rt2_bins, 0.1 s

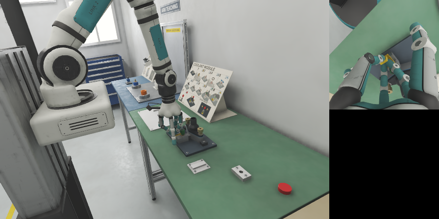R 409 107 68, 1 -1 -100, 100 2 1, 6, tips 0 -10 146, 89 -29 145, 6 9 146, -7 9 146, -98 -32 141. Base. Camera 161 -628 515, 27 88 -40, 94 -33 -11

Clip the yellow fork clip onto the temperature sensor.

0 128 128 127 128 128 128 255 128 128 128 128 128 128 128 128 128 128 128 128 128 128 128 128 128 128
